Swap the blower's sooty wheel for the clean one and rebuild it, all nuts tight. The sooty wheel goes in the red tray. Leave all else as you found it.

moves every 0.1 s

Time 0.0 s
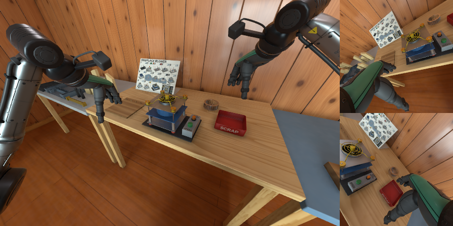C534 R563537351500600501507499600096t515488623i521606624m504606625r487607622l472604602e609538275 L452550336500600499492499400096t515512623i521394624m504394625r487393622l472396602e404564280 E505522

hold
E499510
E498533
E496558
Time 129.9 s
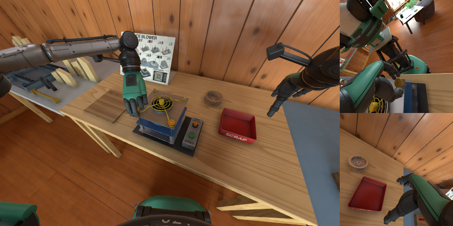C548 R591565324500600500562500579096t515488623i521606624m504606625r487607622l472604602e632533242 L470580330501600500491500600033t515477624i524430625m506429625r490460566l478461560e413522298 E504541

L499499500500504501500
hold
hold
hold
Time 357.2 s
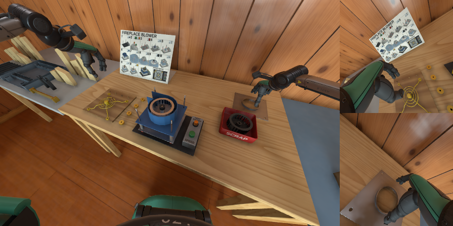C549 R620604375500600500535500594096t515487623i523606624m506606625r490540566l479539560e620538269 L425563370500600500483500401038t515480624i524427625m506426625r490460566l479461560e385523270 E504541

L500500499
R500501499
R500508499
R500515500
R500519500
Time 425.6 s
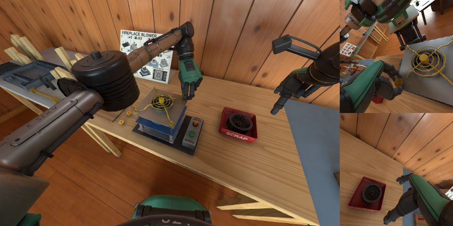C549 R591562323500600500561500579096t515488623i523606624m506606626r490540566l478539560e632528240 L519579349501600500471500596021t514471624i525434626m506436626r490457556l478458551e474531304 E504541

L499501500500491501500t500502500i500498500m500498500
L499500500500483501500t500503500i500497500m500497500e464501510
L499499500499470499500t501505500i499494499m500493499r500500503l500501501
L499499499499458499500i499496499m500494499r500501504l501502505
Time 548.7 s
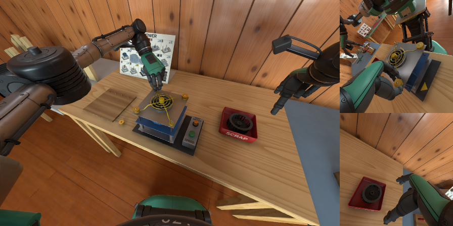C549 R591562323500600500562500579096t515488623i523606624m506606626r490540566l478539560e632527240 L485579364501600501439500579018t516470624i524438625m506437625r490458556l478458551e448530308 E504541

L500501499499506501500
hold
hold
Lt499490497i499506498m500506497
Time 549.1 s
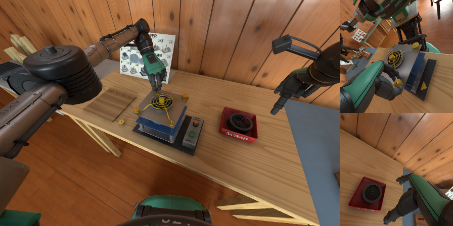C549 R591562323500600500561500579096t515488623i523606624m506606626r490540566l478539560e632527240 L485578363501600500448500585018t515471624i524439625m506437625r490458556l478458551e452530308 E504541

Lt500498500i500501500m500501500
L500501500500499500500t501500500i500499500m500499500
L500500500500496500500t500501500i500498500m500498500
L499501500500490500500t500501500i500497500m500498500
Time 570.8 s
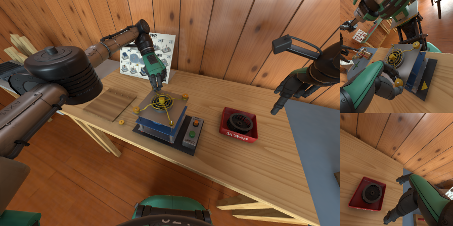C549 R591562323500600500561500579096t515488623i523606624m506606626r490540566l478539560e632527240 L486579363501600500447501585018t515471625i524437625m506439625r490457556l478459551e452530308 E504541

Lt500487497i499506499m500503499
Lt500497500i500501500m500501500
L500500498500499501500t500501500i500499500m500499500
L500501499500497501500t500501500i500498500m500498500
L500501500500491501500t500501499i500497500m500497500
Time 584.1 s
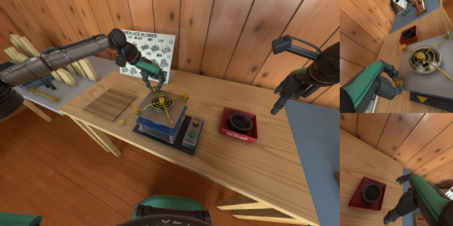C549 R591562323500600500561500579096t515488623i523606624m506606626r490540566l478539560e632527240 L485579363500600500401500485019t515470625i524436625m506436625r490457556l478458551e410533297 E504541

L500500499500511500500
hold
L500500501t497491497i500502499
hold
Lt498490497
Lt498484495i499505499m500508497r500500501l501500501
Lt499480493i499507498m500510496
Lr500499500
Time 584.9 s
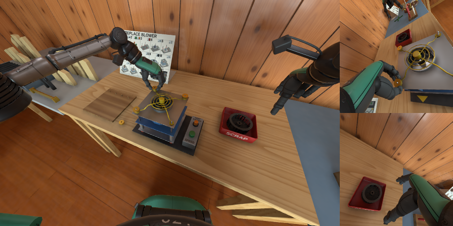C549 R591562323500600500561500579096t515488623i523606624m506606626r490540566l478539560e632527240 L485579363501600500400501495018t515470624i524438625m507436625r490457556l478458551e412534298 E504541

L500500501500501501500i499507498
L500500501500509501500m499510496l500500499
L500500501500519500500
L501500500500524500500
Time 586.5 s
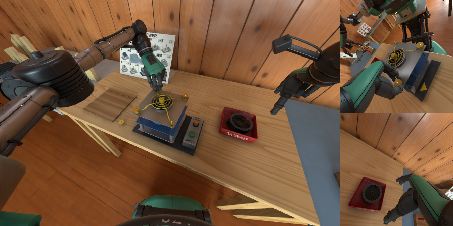C549 R591562323500600500561500579096t515488623i523606624m506606626r490540566l478539560e632527240 L485579363500600500438500579017t518470625i523438625m505437625r490457556l478458551e445532308 E504541

Lt497493498i500503499m500503499
Lt500501500i500499500m500499500
L501500499500500500500t500501500
L501500500500498500500t499501500i499498500m500498500
L500501500500492500500t499501500i500497500m500497500
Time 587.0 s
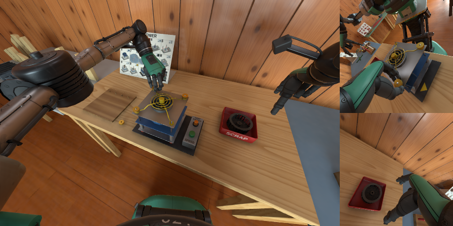C549 R591562323500600500561500579096t515488623i523606624m506606626r490540566l478539560e632527240 L485579363500600500438500578020t519472625i523437625m505436625r490457556l478458551e445532308 E504541

L500500500500485500500t498504500i500495500m500495500
L499500500500469500500t497506499i500494500m500495500r500500503l500501501e454503492
L499500500500453499500t496505499i500495500m501496500r500502506l500502505
L498499500500444498500t498502500r500504505l500501504e433502478
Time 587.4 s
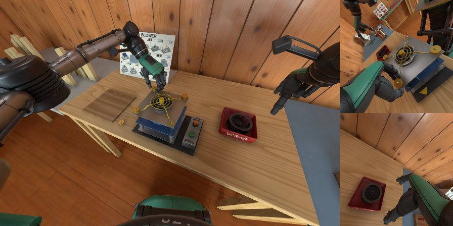C549 R591562323500600500561500579096t515488623i523606624m506606626r490540566l478539560e632527240 L485580363499600500415499552030t517477624i523431625m505431625r490457557l478459551e427534305 E504541

L498498500500442498500t499500500r500502505l501501506
L500499499500444498500r500500503
L501498499501448498500m500499501r500499503l501501504e466487479
L501499500501452499500r500500502l500500502
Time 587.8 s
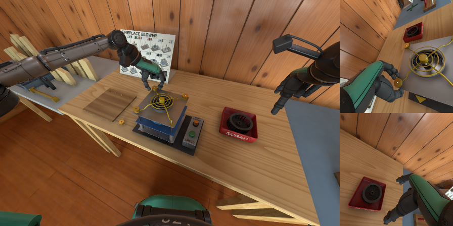C549 R591562323500600500561500579096t515488623i523606624m506606626r490540566l478539560e632527240 L485579363499600499407499463033t516478624i523429625m506429625r490459564l479461558e407531295 E504541

L500498500501454499500
L500499500501456499500r500501501
L500499500501470499500
hold
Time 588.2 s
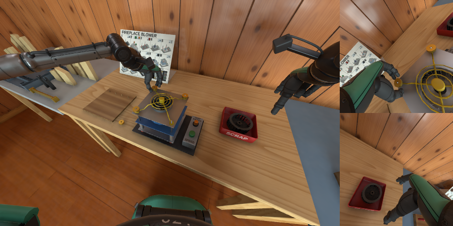C549 R591562323500600500561500579096t515488623i523606624m506606626r490540566l478539560e632527240 L485579363500600500441500419034t516478624i523429625m506429626r490460566l479461559e403526292 E504541

L499500500500498500500
L499500500
hold
hold
Lt499496500i500504500m500505500
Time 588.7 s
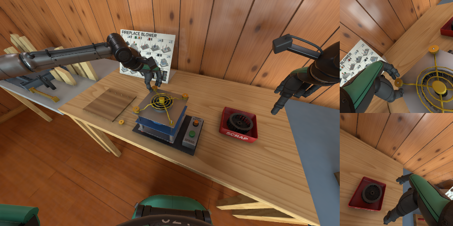C549 R591562323500600500561500579096t515488623i523606624m506606626r490540566l478539560e632527240 L485579363500600500445500417034t516478624i523429625m506429626r490460566l479461559e403526292 E504541

Lt499495500m500506500
L500500499i500504500m500506499
Lt500496500i500504500m500506499
L500500500t500496500i500504500m500501500
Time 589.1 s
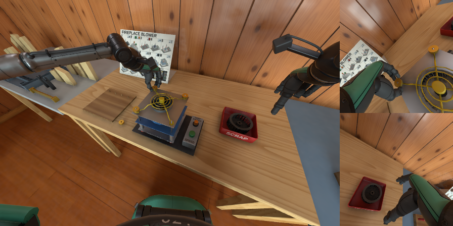C549 R591562323500600500561500579096t515488623i523606624m506606626r490540566l478539560e632527240 L485579363500600500445500417024t515473624i523433625m506434625r490460566l479461559e403526292 E504541

Lt500496500i500504500
L500500499500501500500t500501500i501500500m500501500
L500500499500503500500t501493498i500503499m500505498r500500499
L500500500500510500500t501486496i499506498m500509497r500500497l500500497
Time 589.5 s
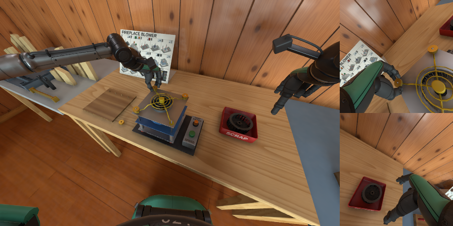C549 R591562323500600500561500579096t515488623i523606624m506606626r490540566l478539560e632527240 L485579363500600500443500418021t515471624i524436625m506435626r490460566l479461559e403526292 E504541

L500500500500519500500t502480494i498509497m499511496l501500497
L500500500500524500500t501482494r500500497
L500500500500525500500t500481494i499509497r500500497l501499498
L500500500500525500500t498482494l500500498
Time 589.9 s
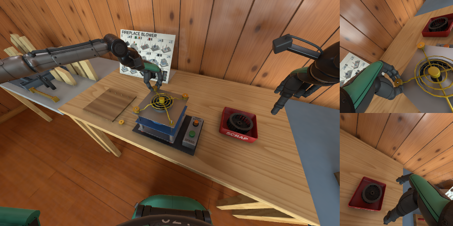C549 R591562323500600500561500579096t515488623i523606624m506606626r490540566l478539560e632527240 L485579363500600500420500440017t519469624i523436625m505437625r490460562l479460556e404529292 E504541

L500500500500524500500t495482494i499510497m501508497r500500497l500500498
L500500499500516500500r500500497l500500498
hold
Lt492482494r500499498l500499498
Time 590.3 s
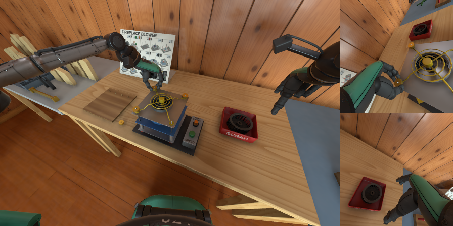C549 R591562323500600500561500579096t515488623i523606624m506606626r490540566l478539560e632527240 L485579363501600500409500460017t520469624i523436625m506438625r491460559l479460553e406531294 E504541

hold
Lt491484494i500508498m500506497l500499498
Lt490486495i500507498m500505498r499499499
Lt491488496l500499499
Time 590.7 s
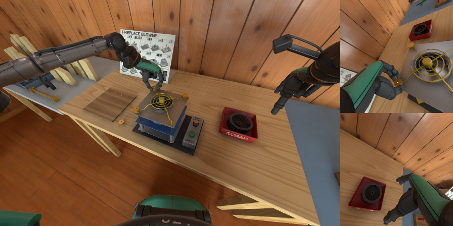C549 R591562323500600500561500579096t515488623i523606624m506606626r490540566l478539560e632527240 L485579363501600500409500459018t519469624i524436625m505437625r490459557l478459551e406532294 E504541

Lt492490497i499506499m501504499r499499499
L500500500500502501500t493491497i499505499r500499499
L500500500500507501500r500498499
L500500500500513500500t493491498
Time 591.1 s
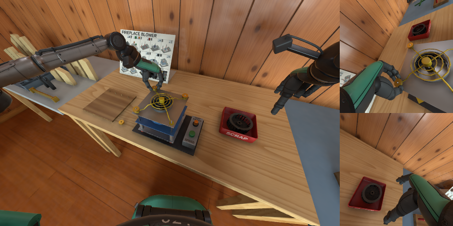C549 R591562323500600500561500579096t515488623i523606624m506606626r490540566l478539560e632527240 L485579363500600500408500461019t518470624i524436625m506437625r490458556l478458551e406532294 E504541

L500500500500516500500t494491498i500504499m500504499
L501500499500517500500t497492498i500505499m500503499
L500500498500517500500
L501500498500516500500m501502499e511500507
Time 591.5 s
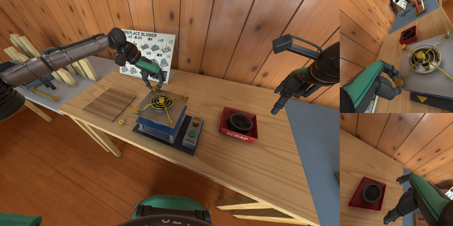C549 R591562323500600500561500579096t515488623i523606624m506606626r490540566l478539560e632527240 L485579363500600500401500483018t513470624i525435626m506438625r490457556l478458551e410534297 E504541

L501500498500510500500t498493498
Lt498493498
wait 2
Lt499496499i499502499m500501500
Lt499500500i500501500m500501500
Lt500501500i500499500m500499500
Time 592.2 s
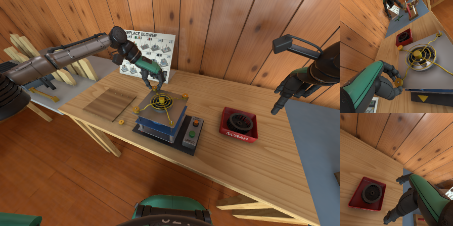C549 R591562323500600500561500579096t515488623i523606624m506606626r490540566l478539560e632527240 L485579363501600500400501495019t514471624i525435626m506437625r490457556l478458551e412533298 E504541

Lt500502500i500498500m500498500
Lt500502500i500497500m500497500
L500499499t500502500i500497500m500497500
L499493500t500507500i500492500m501491500r500502504l500501503
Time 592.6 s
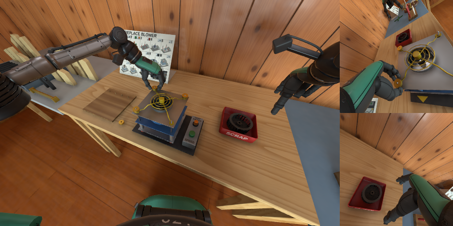C549 R591562323500600500561500579096t515488623i523606624m506606626r490540566l478539560e632527240 L485579363500600500400500495025t514474625i525433626m506434626r490457556l478458551e412534298 E504541

L499486500500499500500t501507500m501491500r500501503
L500478500500498500500i499495500r500502507l501502506
L498472498500498500500m500498500r500500504l500501503
L486471493500495500500r500500504l500500503
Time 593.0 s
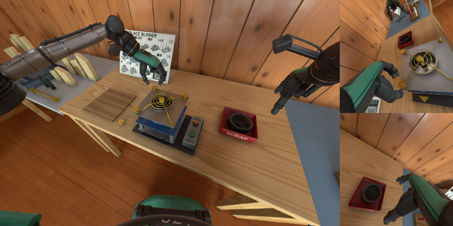C549 R591562323500600500561500579096t515488623i523606624m506606626r490540566l478539560e632527240 L485572363500600500400500493039t515480625i524426626m507425626r490459561l478460556e411530297 E504541

L473475487500492500500r500500502l500500502
L461482481500490500500r500500502e465492473
L454490477500489500500e462495467
L451496476499489500500r500501501l501500501e462500461
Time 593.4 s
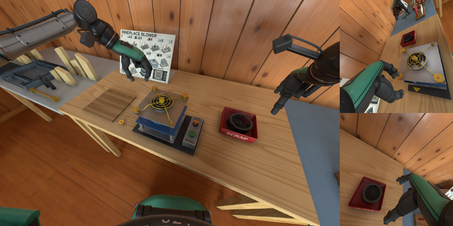C549 R591562323500600500561500579096t515488623i523606624m506606626r490540566l478539560e632527240 L470563355500600501402500479040t515480625i524426626m506426626r490459565l478460558e397528286 E504541

L451501476499489500500r500501501e466502459
L453507477499489500500
L455515478499490500500r500500501l500501501
L461528481499491500500
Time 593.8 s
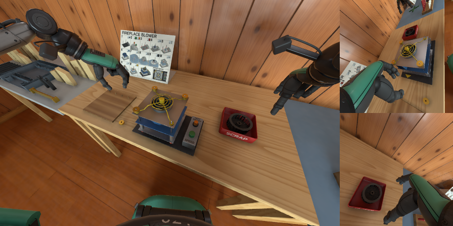C549 R591562323500600500561500579096t515488623i523606624m506606626r490540566l478539560e632527240 L452565346500600500406500465040t515480625i524426626m506426626r490460565l479460559e384530268 E504541

L470538486500493500500
L482545492
L492547497499499501500
L497545500
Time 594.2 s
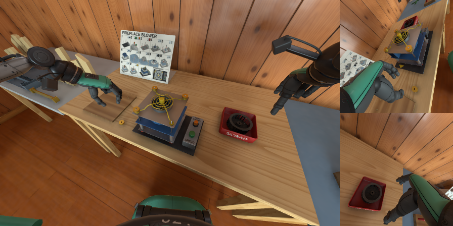C549 R591562323500600500561500579096t515488623i523606624m506606626r490540566l478539560e632527240 L441584341500600500410500457040t515480625i524426626m506426626r490460566l479461560e380533259 E504541

L499541500500499500500
L500535500
L500530500
L500525500
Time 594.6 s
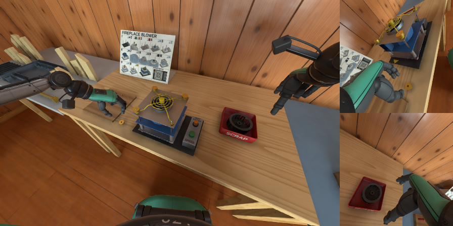C549 R591562323500600500561500579096t515488623i523606624m506606626r490540566l478539560e632527240 L440600341500600500410500456040t515480625i524426626m506426626r490460566l479461560e381536260 E504541

L500521500
L500516499
L500511499
L500506500
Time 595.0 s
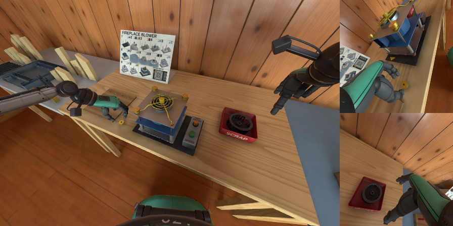C549 R591562323500600500561500579096t515488623i523606624m506606626r490540566l478539560e632527240 L440608341500600500410500456040t515480625i524426626m506426626r490460566l479461560e381538261 E504541

hold
hold
hold
hold
L500505498e500497501
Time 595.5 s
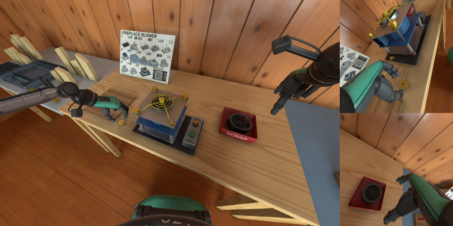C549 R591562323500600500561500579096t515488623i523606624m506606626r490540566l478539560e632527240 L440608341500600500410500456040t515480625i524426626m506426626r490460566l479461560e381538261 E504541

L501512497
L501515498
L500515499
L500511500
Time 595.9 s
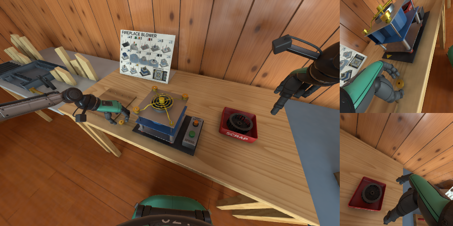C549 R591562323500600500561500579096t515488623i523606624m506606626r490540566l478539560e632527240 L441614340500600500410500456040t515480625i524426626m506426626r490460566l479461560e382538262 E504541

L500507500
L500503500
hold
hold
Lt500497500i500504500m500503500
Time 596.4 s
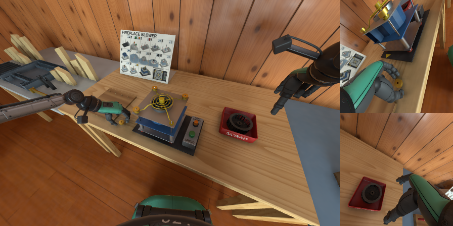C549 R591562323500600500561500579096t515488623i523606624m506606626r490540566l478539560e632527240 L441616340500600500410500456040t515480625i524426626m506426626r490460566l479461560e382539263 E504541

Lt500494500i500506500m500506500
Li500506500
Lt500495500i500506500m500506500
Lt500495500i500506500m500506500
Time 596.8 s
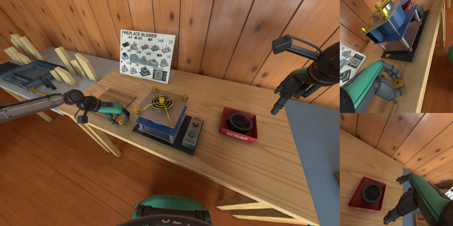C549 R591562323500600500561500579096t515488623i523606624m506606626r490540566l478539560e632527240 L441616340500600500410500456026t515474625i524434626m506433626r490460566l479461560e382539263 E504541

Li500506500m500506500
Lt500495500i500506500m500506500
Lt500498499i500502499m500501499
Lt501492498i499504498m500503498r500500499l500500499
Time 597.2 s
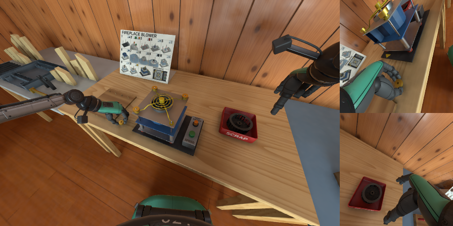C549 R591562323500600500561500579096t515488623i523606624m506606626r490540566l478539560e632527240 L441616340500600500410500456021t515473625i524437626m506437626r490460566l479461560e382539263 E504541

Lt501486496i499506498m500505497r500500497l501500497
L500496500t501483495i499508498m500507497
L500492499r500500497l501499497
L500489499i498509497m499508497r500500497l501499497
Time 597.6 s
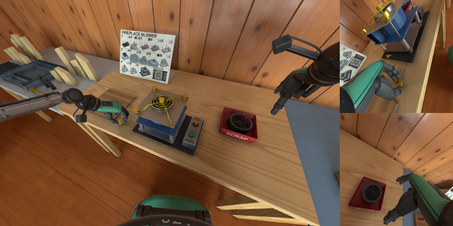C549 R591562323500600500561500579096t515488623i523606624m506606626r490540566l478539560e632527240 L441614340500600500410500456019t515471624i524437626m507437625r490460563l479461556e382538262 E504541

L500489500t502485496
L500493500r500500497l500500498
hold
Lm500506498r500499497l500500498
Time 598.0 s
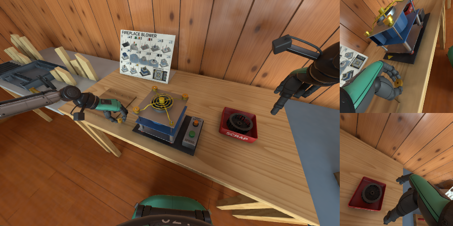C549 R591562323500600500561500579096t515488623i523606624m506606626r490540566l478539560e632527240 L441611340500600500410500456019t515471624i523437625m506438625r490460560l479460554e381538261 E504541

hold
L500498500
L500493500r500499498l500499499
L500486500
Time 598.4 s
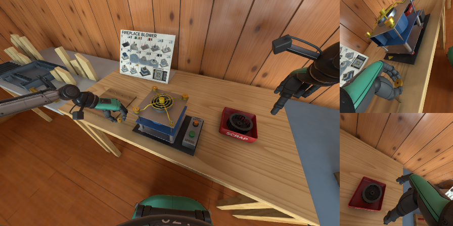C549 R591562323500600500561500579096t515488623i523606624m506606626r490540566l478539560e632527240 L441610340500600500410500456019t515471624i524437626m506437625r490458557l479460552e381538261 E504541

L500478500
L500471500r499499499l500499499
L500464499
L501457499
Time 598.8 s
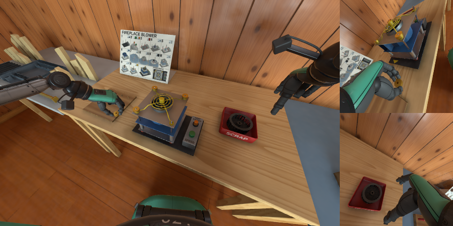C549 R591562323500600500561500579096t515488623i523606624m506606626r490540566l478539560e632527240 L441596340500600500410500456019t515471624i524437626m506437625r490458556l478459551e380535259 E504541

L501452499
L501449499
L504448498500496500500
L510450495500490500500
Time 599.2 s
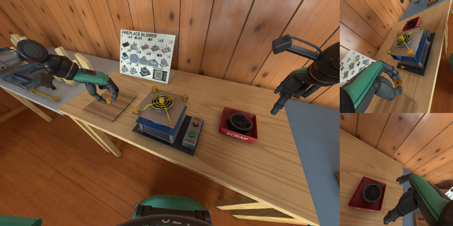C549 R591562323500600500561500579096t515488623i523606624m506606626r490540566l478539560e632527240 L441577340500600501411500454019t515471624i524437625m506437625r490458556l478458551e380532257 E504541

L522459490499478500500
L533470486499467500500
L538482484500462499500
L540490484500461499500e505490517
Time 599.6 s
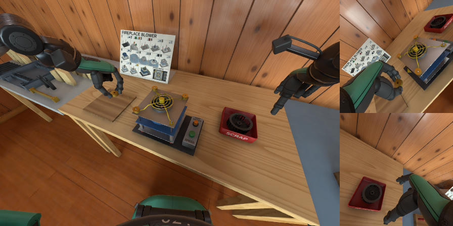C549 R591562323500600500561500579096t515488623i523606624m506606626r490540566l478539560e632527240 L456563334499600500444500417019t515471624i524437625m506437625r490458556l478458551e379530257 E504541

L541496484499459499500e513489532
L541498484500458499500
L543500483500457499500
L544500482500456499500
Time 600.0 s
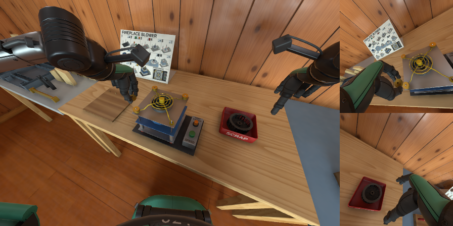C549 R591562323500600500561500579096t515488623i523606624m506606626r490540566l478539560e632527240 L473562327500600500504500400019t515471624i523437625m506438625r490458556l478458551e389525276 E504541

L544500482499456499500e566476564
L544500482499456499500e575465553
L542502482499458500500e578457536
L539504483499460501500e574460522
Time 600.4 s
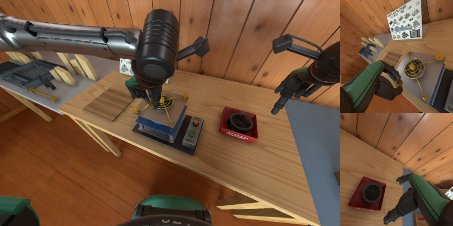C549 R591562323500600500562500579096t515488623i523606624m506606626r490540566l478539560e632527240 L491563319500600501562501422019t515471624i523437625m506438625r490458556l478458551e418511298 E504541

L534504486499464500500e566464509
L528508487498469500500e556470500
L522508491499474499500e544477496
L516512493499480499500e532486496
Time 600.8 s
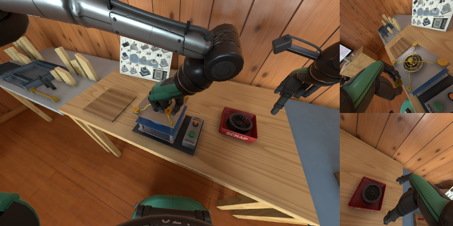C549 R591562323500600500562500579096t515488623i523606624m506606626r490540566l478539560e632527240 L502566315499600501588501453019t515471624i523437625m506438625r490458556l478458551e443498300 E504541

L509513496499487499500e521493497
L503511499500493500500e511496498
L500507500500497500500e504498499
hold
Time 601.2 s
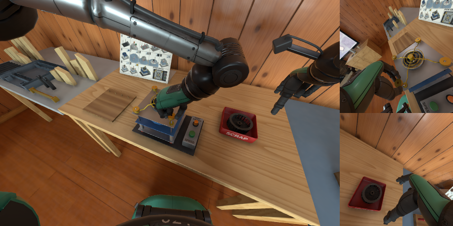C549 R591562323500600500561500579096t515488623i523606624m506606626r490540566l478539560e632527240 L504570314499600500594501465019t515471624i523437625m506438625r490458556l478458551e449496299 E504541

hold
L500500500
L500504500e501498499
L500508501e504497498
L500510500e505497498
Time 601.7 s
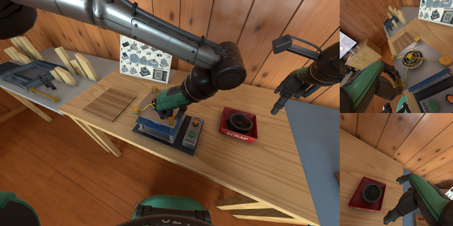C549 R591562323500600500561500579096t515488623i523606624m506606626r490540566l478539560e632527240 L504572314500600500594500465019t515471624i523437625m506438625r490458556l478458551e450495298 E504541

L500510500e505498499
L500508500e503498499
L500506500
hold
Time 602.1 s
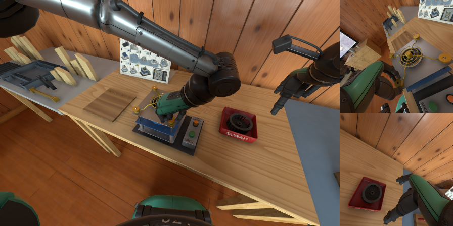C549 R591562323500600500562500579096t515488623i523606624m506606626r490540566l478539560e632527240 L504576314500600500594500465019t515471624i523437626m506438625r490458556l478458551e452495298 E504541

L500500500
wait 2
L500501500t501483495i499510497r500499500
L500503500
L500504500
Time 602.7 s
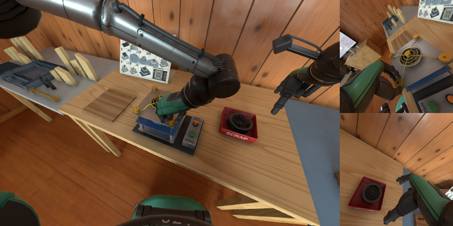C549 R591562323500600500561500579096t515488623i523606624m506606626r490540566l478539560e632527240 L504577314500600500594500465018t514471624i524437625m506438625r490457556l478458551e452495298 E504541

L500503500500501499500
L500502499500508499500
L500501499500517500500
L500501500500533500500
